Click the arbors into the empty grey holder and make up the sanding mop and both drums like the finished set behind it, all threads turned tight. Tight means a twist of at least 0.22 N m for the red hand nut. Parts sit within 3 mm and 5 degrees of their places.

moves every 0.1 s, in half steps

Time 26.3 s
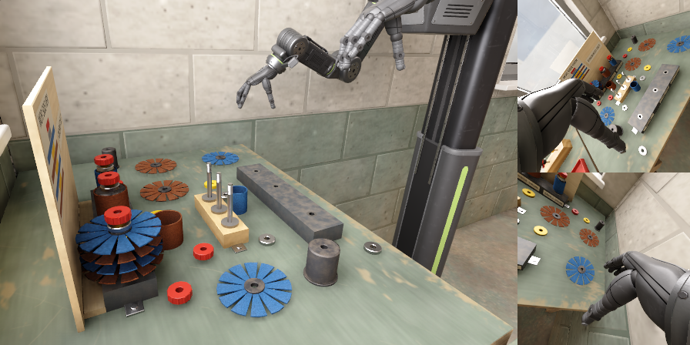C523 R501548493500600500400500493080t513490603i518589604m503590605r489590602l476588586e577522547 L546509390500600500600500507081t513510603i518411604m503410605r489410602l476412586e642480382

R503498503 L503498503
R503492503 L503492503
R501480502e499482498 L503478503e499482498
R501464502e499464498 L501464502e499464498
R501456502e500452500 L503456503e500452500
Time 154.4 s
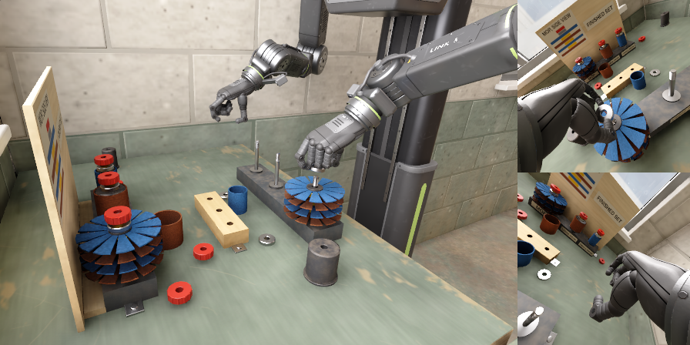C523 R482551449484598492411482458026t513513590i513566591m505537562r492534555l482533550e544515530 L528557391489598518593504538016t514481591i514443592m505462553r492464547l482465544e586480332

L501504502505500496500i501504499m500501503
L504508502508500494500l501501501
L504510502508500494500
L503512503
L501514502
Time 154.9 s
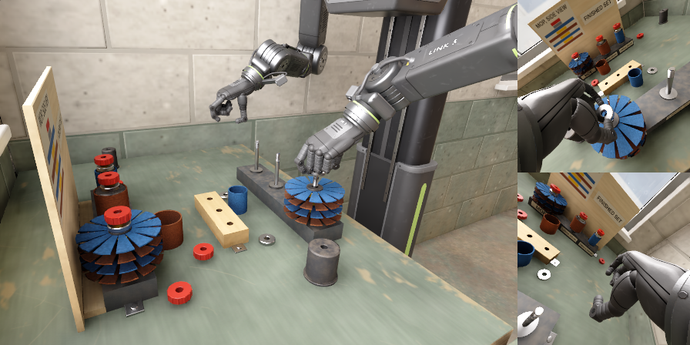C523 R482551449484598492411482458026t513513590i513566591m505537562r492534555l482533550e544515530 L528559391493597522593499538016t514482590i515443592m505463556r492465549l482466545e586480332

L501516502
L501520502
L501524502
L501524502
L501520502
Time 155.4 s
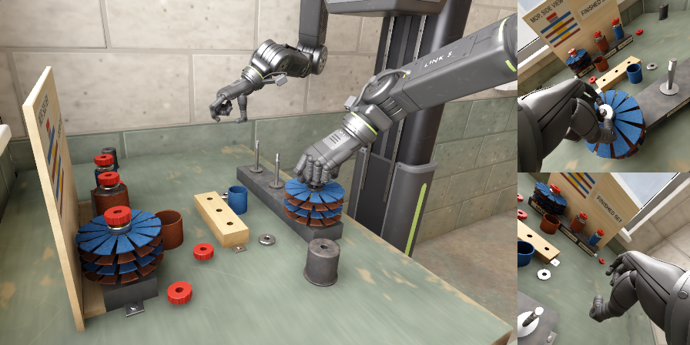C523 R482551449484598492411482458026t513513590i513566591m505537562r492534555l482533550e544515530 L528564391493597522593498538016t514482590i515443592m505463556r492465549l482466545e585482333

L501512502
hold
hold
hold
L501488502t500499500i500502499
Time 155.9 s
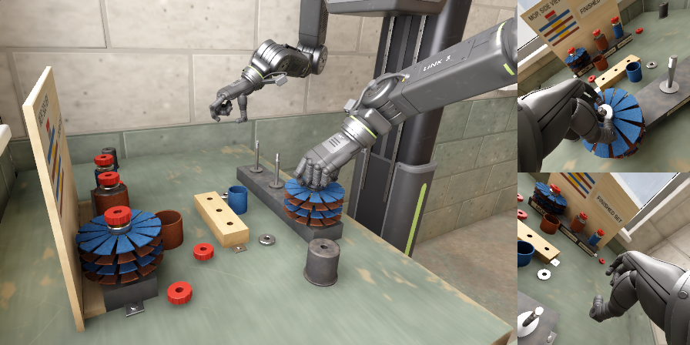C523 R482551449484598492411482458026t513513590i513566591m505537562r492534555l482533550e544515530 L529565391493597522593498538016t514481590i515443592m505463556r492465549l482466545e585483334

L499476498t499500500i500501500
L488464489497494500500t500501500i500499500e494480490
L472466476496488498500t500502500i500498500
L448482455495478497500t500502499i500497500
L428504437495470494500t499505499i499493499m500500502r500500502l500500501
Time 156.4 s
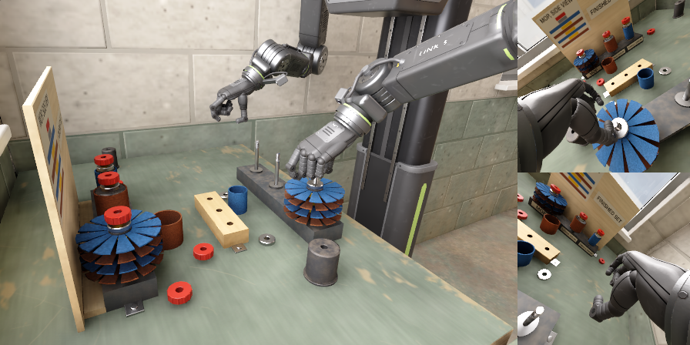C523 R482551449484598492411482458026t513513590i513566591m505537562r492534555l482533550e544515530 L524560387492598520590498543019t514484591i514441592m505463556r492465549l482466545e584480332

L415518425494464492500i499493499m500500504r500501504l500501503
L411522423491460492500t500502500m500500505e440508509
L411522423491460492500m500500504r500501504l500500503e434510515
L413522422489460493500r500500502l500500502e433510517
L413522422491460492500r500500502e434514522
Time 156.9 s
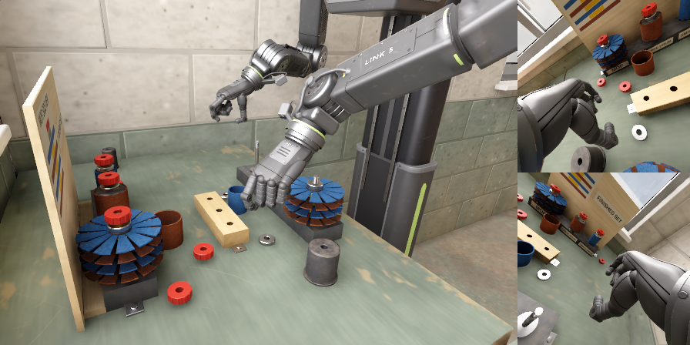C523 R482551449484598492411482458026t513513590i513566591m505537562r492534555l482533550e544515530 L503566367494599511571496570026t514487590i513434591m505463561r492466554l482467549e571481334

L413522422491460492500m500500501l500500501e431516527
L413522422492462494500e428518532
L411522420490462495500e425516538
L413522422489462493500e421518546
L417522427489462493500e419520556
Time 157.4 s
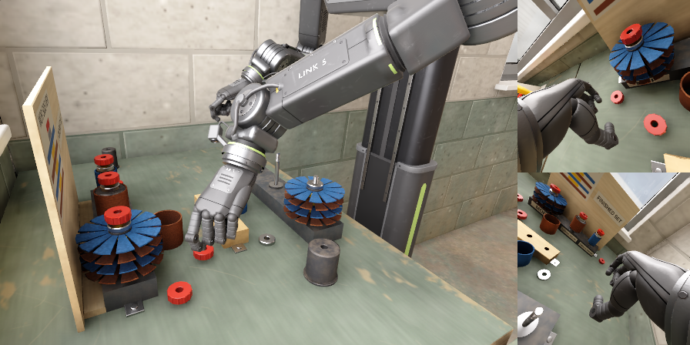C523 R482551449484598492411482458026t513513590i513566591m505537562r492534555l482533550e544515530 L485571351497600505550497587026t514487590i513434591m505463562r492466555l482467549e555485342

L428518437492468494500e426518558
L444514450493474495500e438514553
L467508470
hold
hold
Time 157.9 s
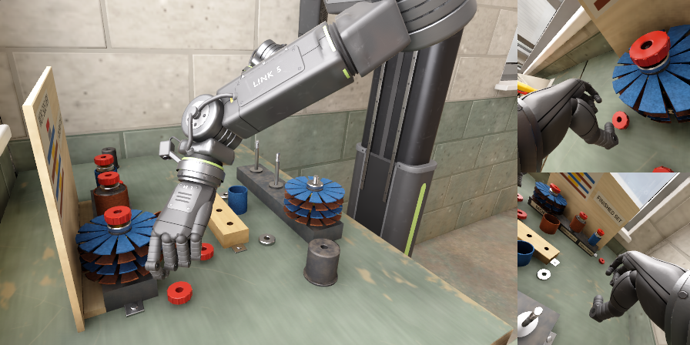C523 R482551449484598492411482458026t513513590i513566591m505537562r492534555l482533550e545515530 L473574341500600501534499594026t514487590i513434591m505463562r492466555l482467549e544487351

L503498500498500501500
hold
hold
Lt500502503i500498504m500500503
Lt501507510i501490511m499496519
Lt501515513i504483513m499476537
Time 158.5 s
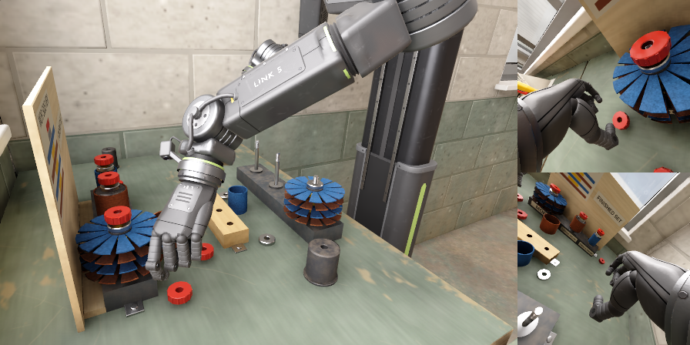C523 R482551449484598492411482458026t513513590i513566591m505537562r492534555l482533550e545515530 L473574341500600500534500594030t514489594i513430597m505464568r492466555l482467549e544487351

Lt501520510i504482508m500456538
Lt501516504i505491503m501453523
Lt498509500i504495500m501468506
Lm501485499
hold
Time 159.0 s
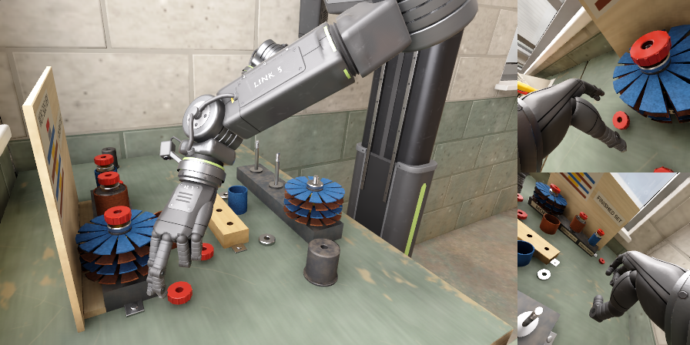C523 R482551449484598492411482458026t513513590i513566591m505537562r492534555l482533550e545515530 L473574341500600500534500594081t513510603i520412605m505412605r492466555l482467549e544488351

Lt499498501i500503501m500503500
L501502502t500493501i500508500m500510500
L501504502t500489501i500511500m500513500
L501506502t500489500i500510499m500512500
L502506499t500492500i500510499m500511500
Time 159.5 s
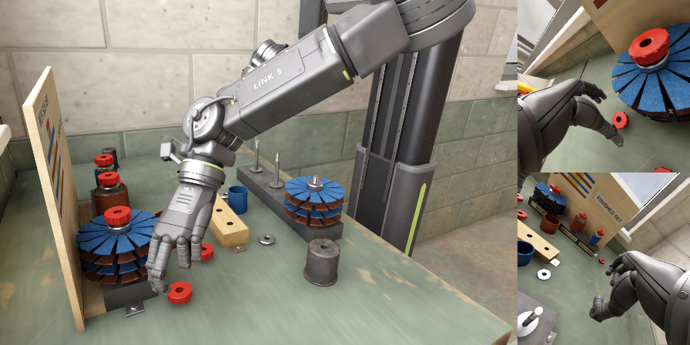C523 R482551449484598492411482458026t513513590i513566591m505537562r492534555l482533550e545515530 L473575341500600500534500594064t513501606i520424605m505424605r492466555l482467549e543488352

L502506499t500495499i500505500m500505500
L503506500t500495498i500505500m500505500
L501506502t500501500m500502500
L501506502t500495500i500505500m500505500r500500499
L501506502i500501500m500501500r500500501
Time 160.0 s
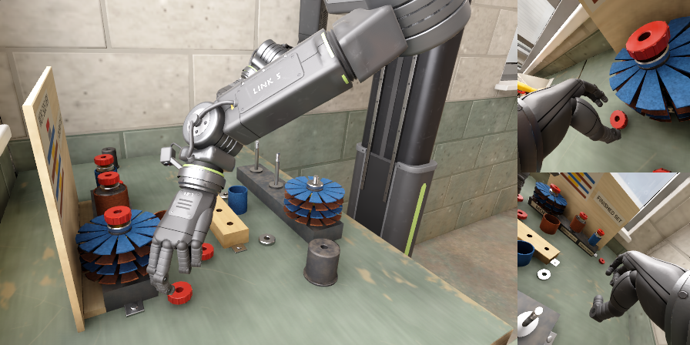C523 R482551449484598492411482458026t513513590i513566591m505537562r492534555l482533550e545515530 L473576341500600500534500594050t513495605i520432605m505432605r492466555l482467549e543489353

L503506500i500501500m500501500r499500500
L503506500t500499500i500499500m500499500r500500501
L501508502t500499500i500499500m500499500
L501508502
L501508502
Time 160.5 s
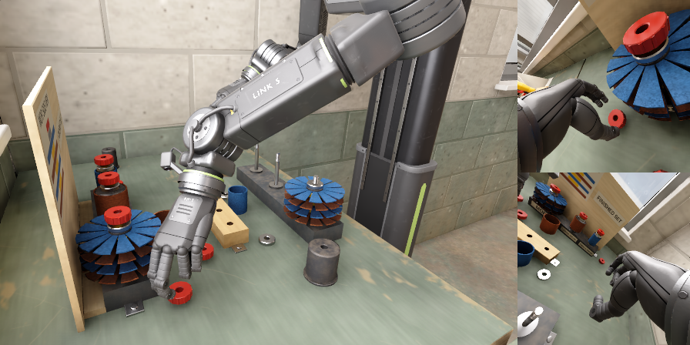C523 R482551449484598492411482458026t513513590i513566591m505537562r492534555l482533550e545515530 L473578340500600500534500594046t513490605i520432605m505432605r492466556l482467550e543490354

L501514502
L503520500
L503524500
L501522502
L501518502
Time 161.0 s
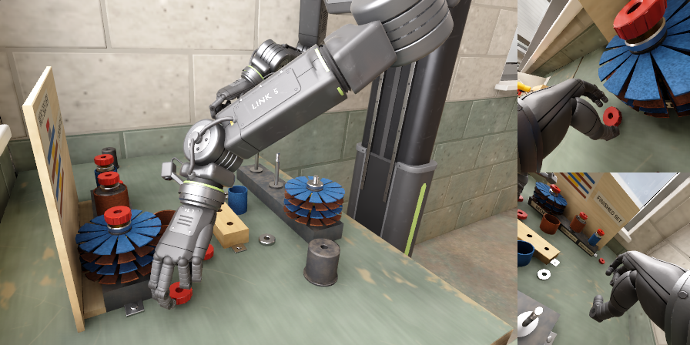C523 R482551449484598492411482458026t513513590i513566591m505537562r492534555l482533550e545515530 L473583340500600500534500594046t513490605i520432605m505432605r492466556l482467550e541493358

L501514502
L501508502
hold
hold
hold
Lt500495500i500505500m500505500
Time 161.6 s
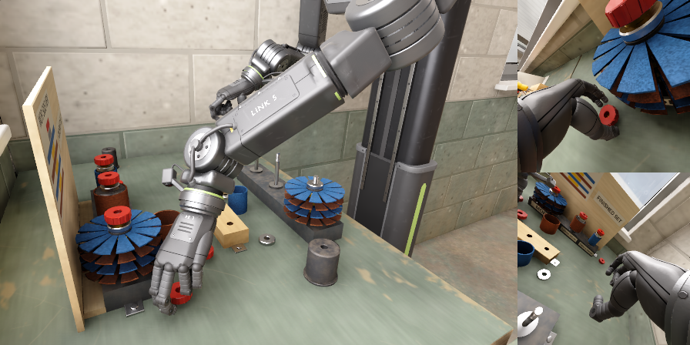C523 R482551449484598492411482458026t513513590i513566591m505537562r492534555l482533550e545515530 L473585341500600500534500594046t513490605i520432605m505432605r492466556l482467550e541494360

hold
Lt500495500i500505500m500505500
Lt500496500i500504500m500505500
Lt500496500i500504500m500505500
Lt500496500i500504500m500505500
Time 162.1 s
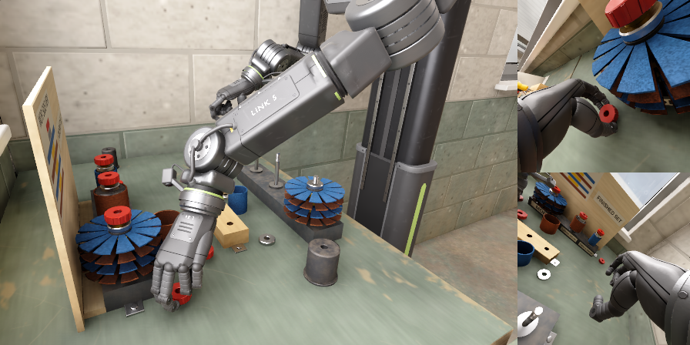C523 R482551449484598492411482458026t513513590i513566591m505537562r492534555l482533550e545515530 L473585341500600500534500594031t513483605i520440605m505440605r492466556l482467550e541494360

Lt500495500i500504500m500505500
Lt499500500i500504500m500499500
Lt500497499i500501500m500501499
Lt500490498i500502499m500504498r500500499
Lt501484497i499505499m500507498r500500497l501500498
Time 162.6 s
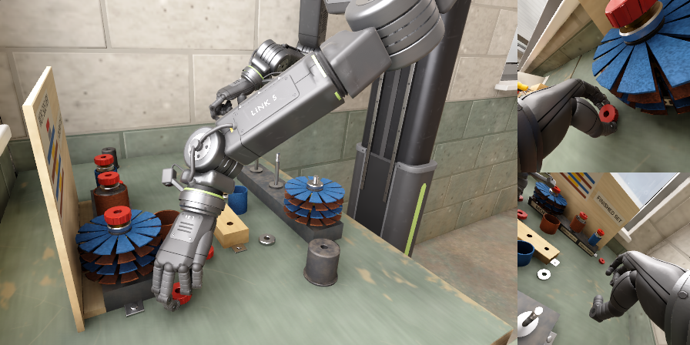C523 R482551449484598492411482458026t513513590i513566591m505537562r492534555l482533550e545515530 L473585341500600500534500594029t513483605i520441605m505441605r492466555l482467550e541494360

Lt501484496i499507498m500508498
L503490500
L503476500m499509497r500500498l500500498
L505456503500506500500r500500498
L511434509500516500500r499500498l500500498e528458437
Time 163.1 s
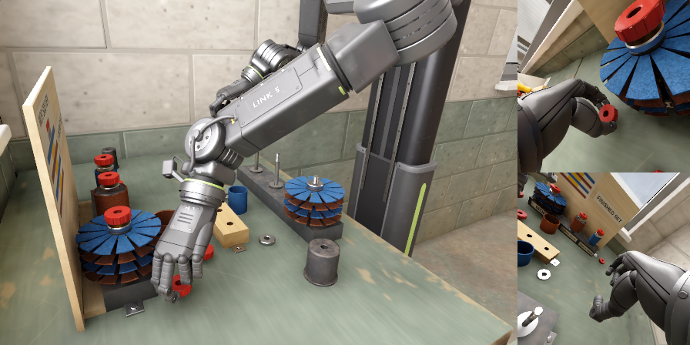C523 R482551449484598492411482458026t513513590i513566591m505537562r492534555l482533550e545515530 L473580341500600500536500593027t513481604i520442605m505441605r492466551l482467546e542492356

L524418519500528500500m500508498r499500498l500499498
L540412534500538500500
L557418549500544500500r500499498l500499498
L570430561502546499500
L578444570502546499500e567460449
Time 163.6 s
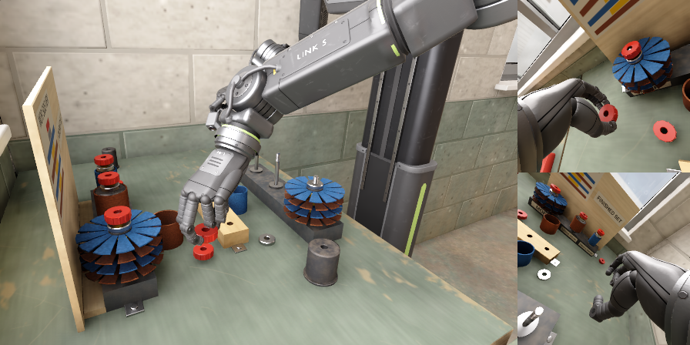C523 R482551449484598492411482458026t513513590i513566591m505537562r492534555l482533550e545515530 L484563350500600500562501579027t513481604i520442605m505441605r492465549l482466544e555481339

L581452573502546499500r500499498l500499499e562464458
L582456575502546499500e560468465
L582456575502546499500e556470470
L582458575502546499500
L583462576502546499500
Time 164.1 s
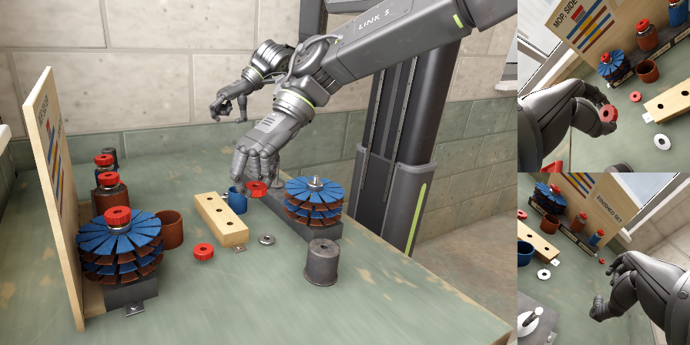C523 R482551449484598492411482458026t513513590i513566591m505537562r492534555l482533550e544515530 L501553366499600500585501553027t513481604i520442605m505441605r492465547l482465543e569474332

L586470576502546499500
L589478580502546499500
L587490581502546499500e540494492
L587502581502546499500e531500497
L581514573500544500500
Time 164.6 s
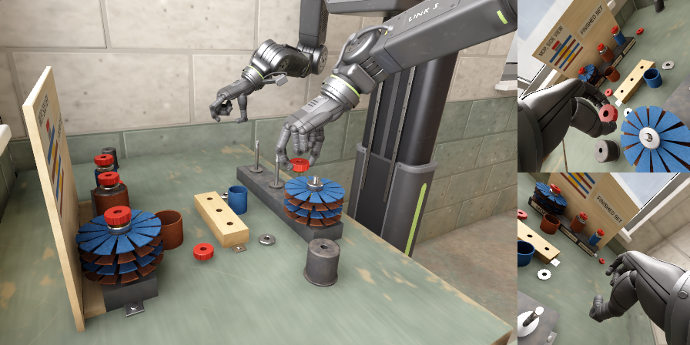C523 R482551449484598492411482458026t513513590i513566591m505537562r492534555l482533550e544515530 L519549381500600500597500523027t513481604i520442605m505441605r492465547l482465543e579472329

L570520564500538500500
L552518545500526500500
L528510526502514499500
hold
hold
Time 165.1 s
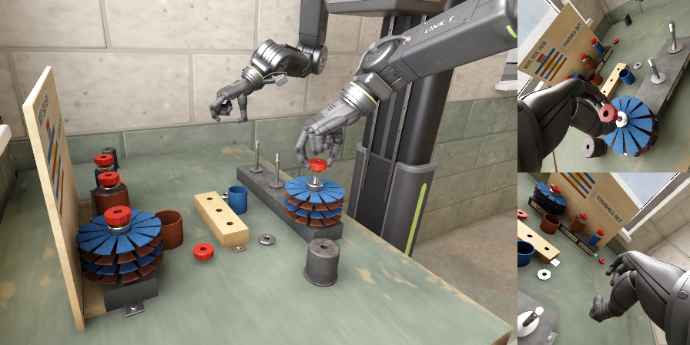C523 R482551449484598492411482458026t513513590i513566591m505537562r492534555l482533550e544515530 L529553390500600500600500505027t513481604i520442605m505441605r492465547l482465543e582475330

hold
L501504502t502484496i499508498m500509496r500499500
L503508503t502482495m500510496
L504512505
L503512503
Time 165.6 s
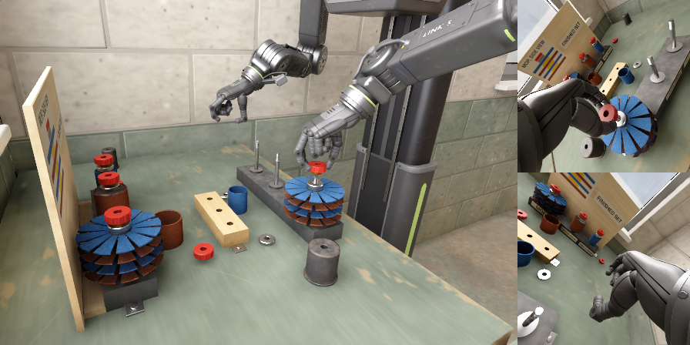C523 R482551449484598492411482458026t513513590i513566591m505537562r492534555l482533550e544515530 L529554390500600500600500505027t514481604i520442605m505442605r492464547l482465543e582475330

L503512503
L501514502
L501514502
L501514502500508500500
L501508502500544500500e497474490
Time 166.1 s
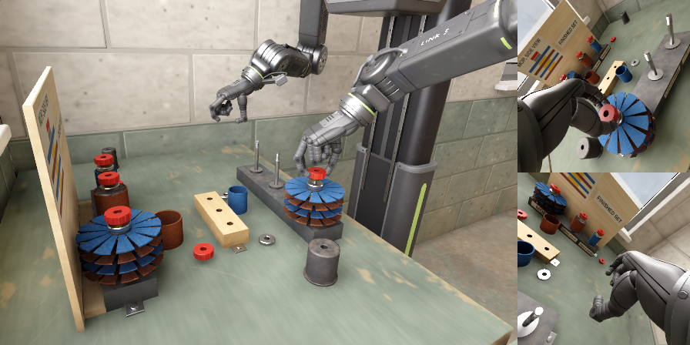C523 R482551449484598492411482458026t513513590i513566591m505537562r492534555l482533550e544515530 L529557390500600500600500502027t514481604i520442605m505442605r492464547l482465543e582477331

L503504500499586498500e496448480
L503500500499616498500e487438479
L503500500500620500500t499482495m500509497e464436483
L500498500503594500500
L500498500503560500500
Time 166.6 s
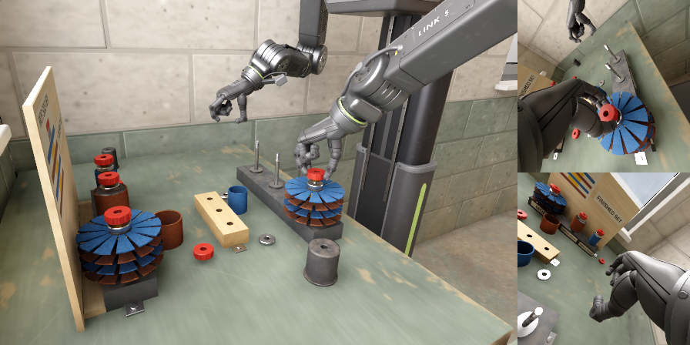C523 R482551449484598492411482458026t513513590i513566591m505537562r492534555l482533550e544515530 L529558390500600500573500432027t514481604i520441605m505441605r492464547l482465543e576465327

L500500500500536500500
L501500502500528500500
L500500500500526500500
L500500500500526500500
L500500500499526498500e463480506
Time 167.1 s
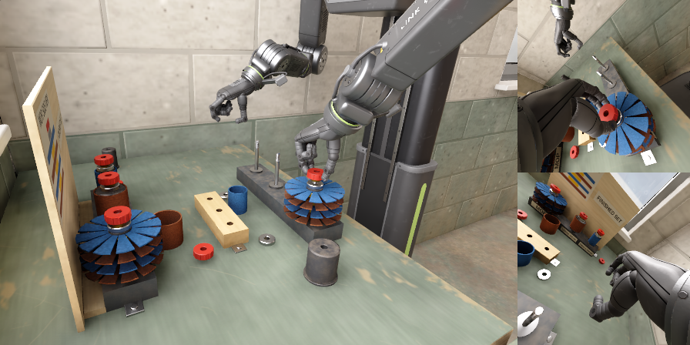C523 R482551449484598492411482458026t513513590i513566591m505537562r492534555l482533550e544515530 L529558390500600500556500417027t514481604i520441605m505441605r492464547l482465543e566459328

L500500500499526498500
L503500500499526498500e475488505
L502500499500526500500e483492504
L500500500500526500500e478492505
L500500500498528501500t499483496i499509498m500510497e491500502
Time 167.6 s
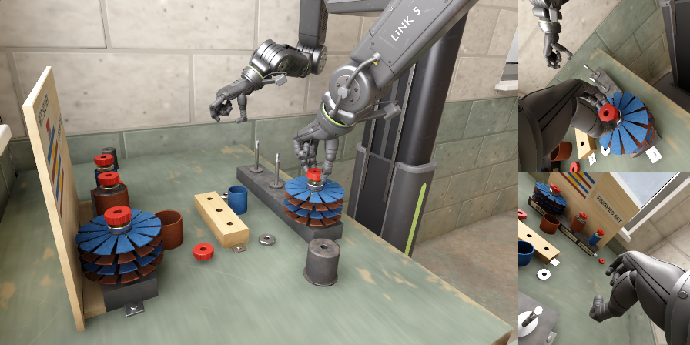C523 R482551449484598492411482458026t513513590i513566591m505537562r492534555l482533550e544515530 L529558390500600500540500408027t514481604i520441605m505441605r492464547l482465543e561456329

L500500500500528500500e507512499
L501500502500530500500
L501500502502530499500
L501500502502530499500
L501500502502530499500e516526500
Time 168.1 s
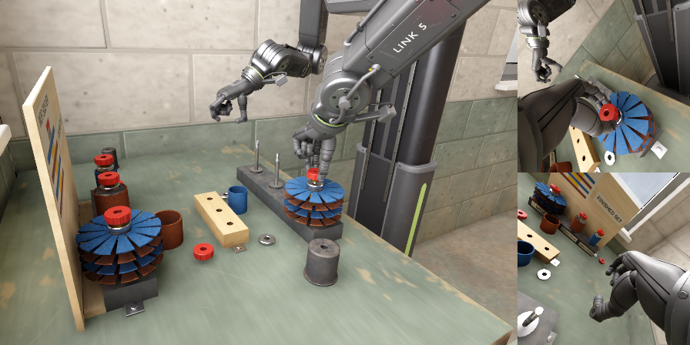C523 R482551449484598492411482458026t513513590i513566591m505537562r492534555l482533550e544515530 L529558390500600500517500401027t514481604i520441605m506441605r492464547l482465543e563460329

L501500502500530500500
L501500502500540500500e508528504
L501500502500570500500
L501500502500600500500t497483496
L500500500500622500500e415512536
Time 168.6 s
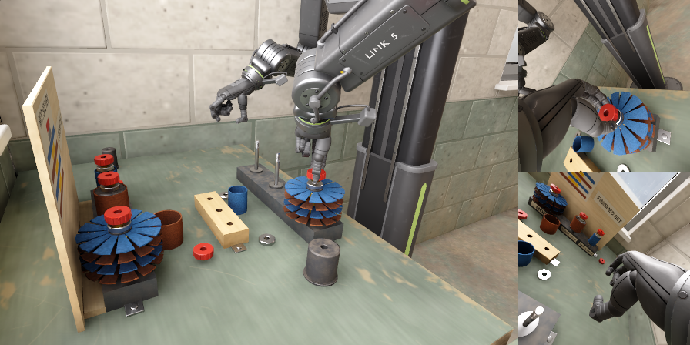C523 R482551449484598492411482458026t513513590i513566591m505537562r492534555l482533550e544515530 L529558390500600500468500405027t513481605i520441605m506441605r492464547l482465543e561465331

L498500501500628500500
L498500501499630498500
L500500503499630498500e399498560
L500500503499630498500
L500500503499630498500e403484572
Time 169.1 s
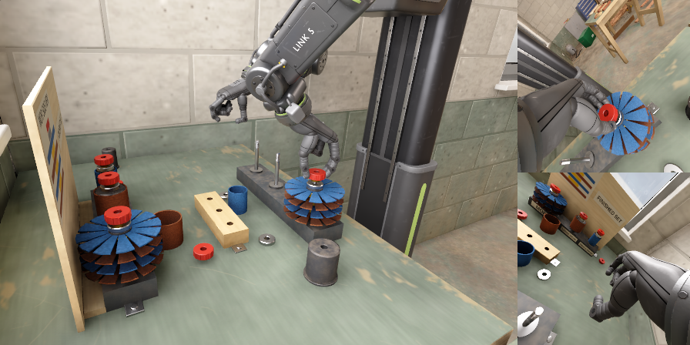C523 R482551449484598492411482458026t513513590i513566591m505537562r492534555l482533550e544515530 L529558390500600501403500475027t512480605i520441605m506441605r492464547l482465543e540466342

L500500503497630500500t500483495
L500498503498630501500e419478577
L500500503498630501500e427476578
L500500503499618498500
L500498503499578498500
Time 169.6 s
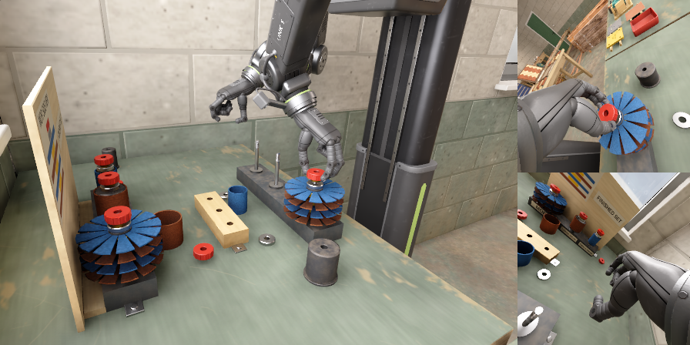C523 R482551449484598492411482458026t513513590i513566591m505537562r492534555l482533550e544515530 L529558390500600500419499559027t512480604i520441605m506440605r492464547l482465543e523461358

Lt501484496m499512496
hold
hold
hold
L501500502500456500500t501489498i499506499m500508498
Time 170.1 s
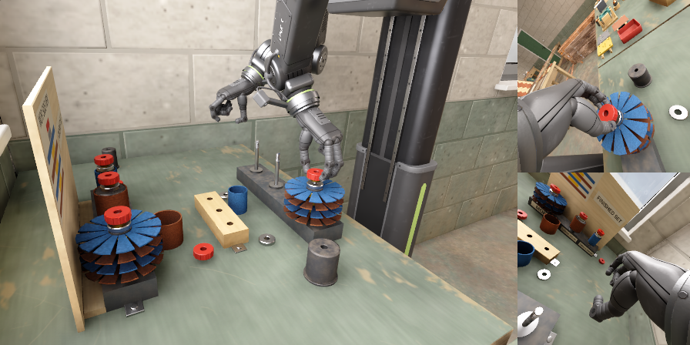C523 R482551449484598492411482458026t513513590i513566591m505537562r492534555l482533550e544515530 L529558390500600500429500570027t512480604i520441605m505440605r492464547l482465543e521460360

L503500503500412500500t500497500i500501500m500502500e535510455
L504498502501380502500t500501500i500499500m500499500
L503498503500372500500t500501500i500499500m500499500
L503500503500370500500t500502500i500498500m500499500e569510430
L503500503500370500500t500502500i500498500m500498500e588522428
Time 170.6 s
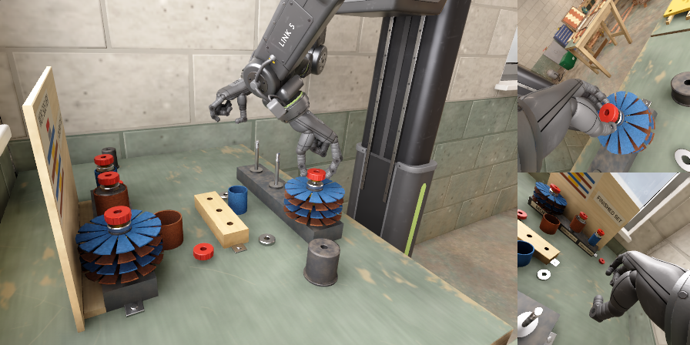C523 R482551449484598492411482458026t513513590i513566591m505537562r492534555l482533550e544515530 L529558391500600500400500497031t512482605i521439605m505439606r492464547l482465543e532463348

L501498502500370500500t501503500i500497500m500497500
L502498499500370500500i500498500
L502500499501370502500i499500500r500502502l500502502
L502500499501370502500r500502503l500501502e603500449
L503500500501370502500r500502504l501502505
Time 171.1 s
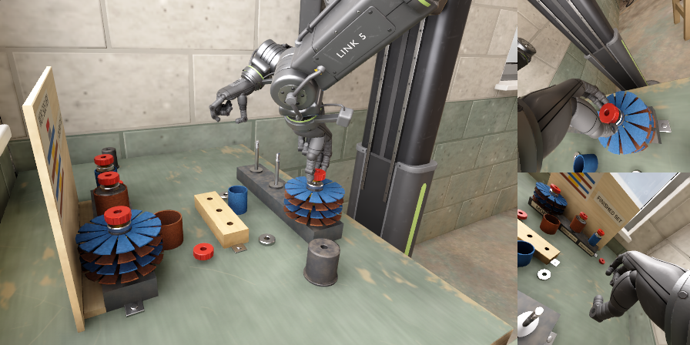C523 R482551449484598492411482458026t513513590i513566591m505537562r492534555l482533550e544515530 L528558390500600500458500409036t513485605i520437605m505436606r492466549l481466545e554466334

L501498502500372500500r500501505e604498464
L501500502500376500500l500500502e606508473
L503498503501378502500i500499500r500499503l500500501e609520483
L504498505501382502500r500500502l500500501e622540496
L505496506503386503500l501501502
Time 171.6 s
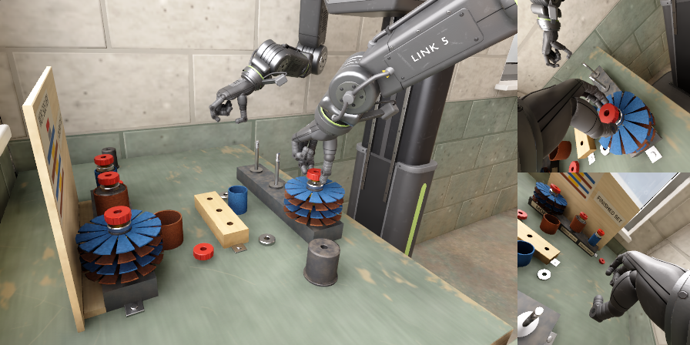C523 R482551449484598492411482458026t513513590i513566591m505537562r492534555l482533550e544515530 L528558390502600499548499413036t513485605i520436605m505436606r492466555l482467548e577469328

L504498505500384503500l500500501
L503498500500380503500l500500501
L500498497498372504500
L497498497498368504500
L497496500497368505500
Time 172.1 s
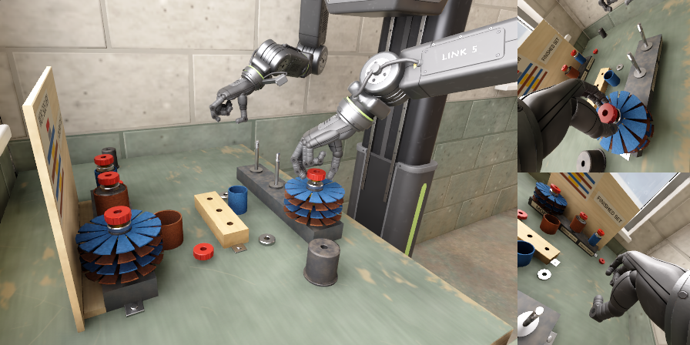C523 R482551449484598492411482458026t513513590i513566591m505537562r492534555l482533550e544515530 L529558390502600501599498488037t513485605i520436605m505436606r492467555l482467550e600484336

L497496500495368504500
L500496500497392503500e509580569
L501496502497434503500
hold
L501498502498492501500
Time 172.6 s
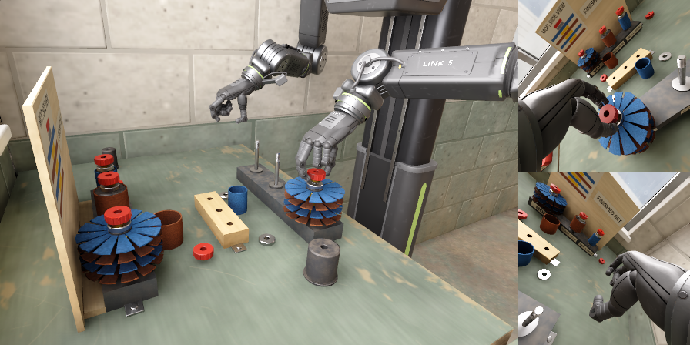C523 R482551449484598492411482458026t513513590i513566591m505537562r492534555l482533550e544515530 L529558390500600500590500544037t513485605i520436605m505436606r492467555l482467550e603498348

hold
hold
hold
Lt500494500i500505500m500506500
hold
Li500505500m500506500
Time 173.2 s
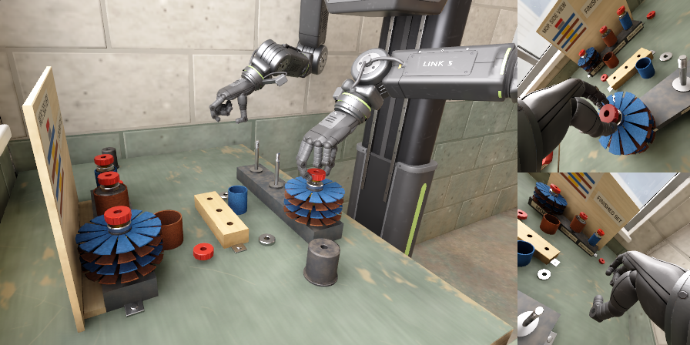C523 R482551449484598492411482458026t513513590i513566591m505537562r492534555l482533550e544515530 L529558390500600500589500545030t512483605i520440605m505440606r492467555l482467550e603499348

Lt500501500i500505500m500506500
Lt500496499i500502500m500503499
Lt501488498i500504499m500505498r500499499l500500499
Lt502480495i499507498m500507497r500500497l501500498
Lt502479495i499508498m500508497
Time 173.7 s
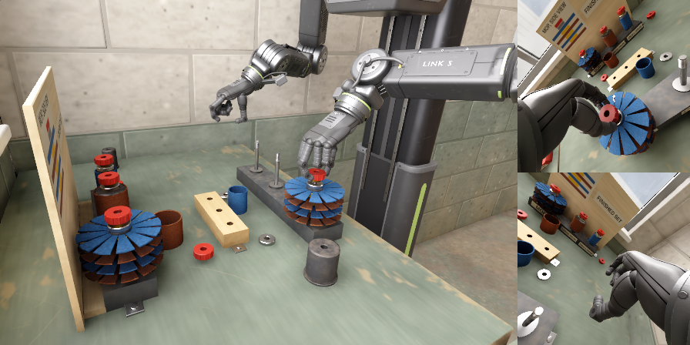C523 R482551449484598492411482458026t513513590i513566591m505537562r492534555l482533550e544515530 L529558390500600500589500545027t512482605i520442605m506442606r492466554l482467549e603499348

L501500502500524500500t502479494i499509497m499509496r500500498l501499498
L498500501500566500500m499510496r500500498l501500498
L498500501500604500500i499509498r500500498l500500498
L500500503500624500500m500509497r500500498l500500498
L500500503502630499500e460414434
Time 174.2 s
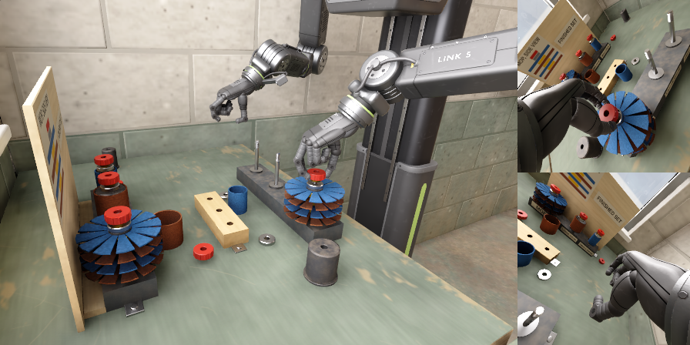C523 R482551449484598492411482458026t513513590i513566591m505537562r492534555l482533550e544515530 L529558390501600499600499495026t513481605i520441605m505443605r492466551l482467546e603488340

L501500504502630499500r500500498l500500498
L501498504503626500500
L501498504503620500500
L500498503503616500500r500499499l500499499
L500498500500614500500e381448486
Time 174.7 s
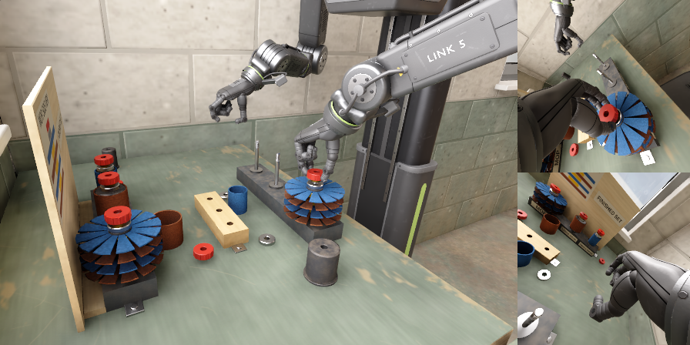C523 R482551449484598492411482458026t513513590i513566591m505537562r492534555l482533550e544515530 L529558390500600499560499420026t512481604i520442605m505443605r492466549l482467544e584472329

L498498501500616500500
L500498503502622499500
L501498504503628497500i499511497r499499499l500499499e407510524
L503498503502630499500
L503498503500630497500e395506540
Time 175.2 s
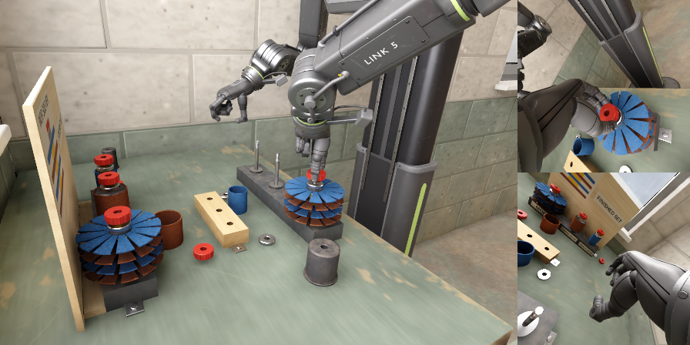C523 R482551449484598492411482458026t513513590i513566591m505537562r492534555l482533550e544515530 L528558390499600500463500407026t514481604i520441605m505442605r491465547l482465543e562470332

L503498503499630498500
L504498502499632498500e395498553
L504498502499632498500t500481495r500499499e393486559
L503498500497632500500e390472568
L503498500497630500500e390458575
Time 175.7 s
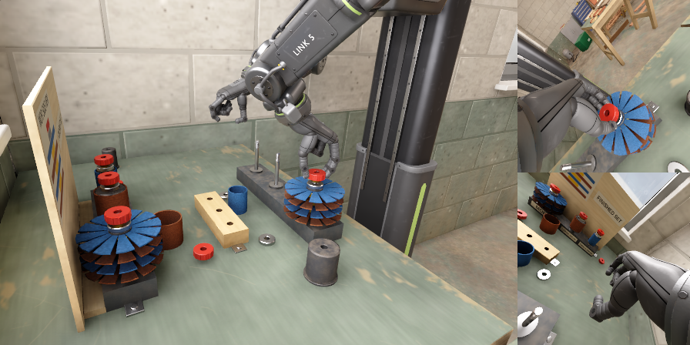C523 R482551449484598492411482458026t513513590i513566591m505537562r492534555l482533550e545515530 L529558391500600501404500471026t513481604i520441605m505443605r491464547l482465542e540468343

L503498500497630500500e395454584
L502498499497630500500e406454588
L502498499497624500500
L500498500499586498500
L500498500
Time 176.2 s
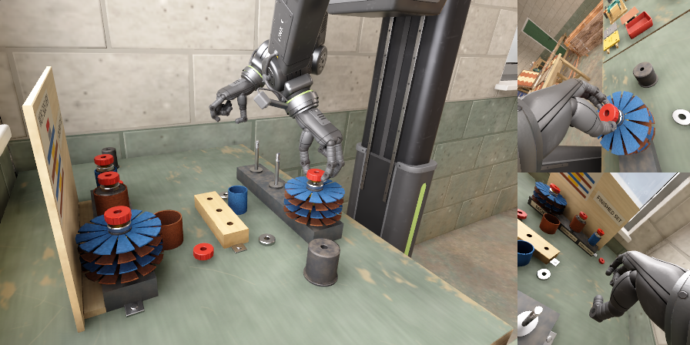C523 R482551449484598492411482458026t513513590i513566591m505537562r492534555l482533550e544515530 L529558391500600500426500567026t512481604i520441605m505442606r491464547l482465542e522460360

L500498500500512500500
hold
L500498500
L500498500498492501500t501485496i499508498m500507497
L501498502498454501500t500495499i500503499m500502499
